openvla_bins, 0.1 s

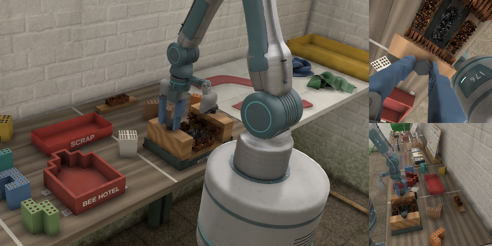R -31 6 1462, -11 88 47, 87 32 -39, 36. Base. Camera 843, 11 -87 -48

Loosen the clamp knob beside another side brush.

128 126 130 132 89 106 70 128 128 128
